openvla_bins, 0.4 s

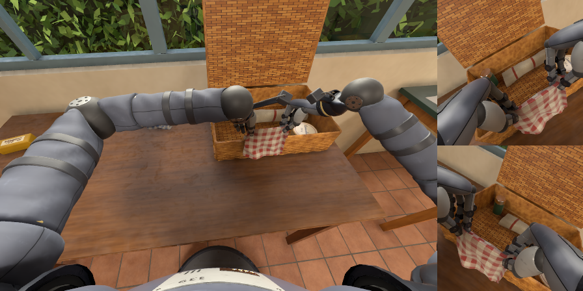R 222 -62 563, -27 66 70, -25 -75 61, 0, tips 14 38 124, 21 51 126, 4 52 125, -12 46 121, -27 69 109. L 109 -52 555, 29 61 74, -3 78 -63, 1, tips 14 -36 125, 22 -49 125, 4 -54 125, -12 -47 121, -27 -49 109. Base. Head 0 52. Camera 594, 0 -62 -79

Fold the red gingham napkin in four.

126 116 149 122 129 127 0 128 128 128 128 128 128 128 128 128 128 128 128 128 128 128 126 116 149 124 128 128 0 128 128 128 128 128 128 128 128 128 128 128 128 128 128 128 128 128 128 128 128
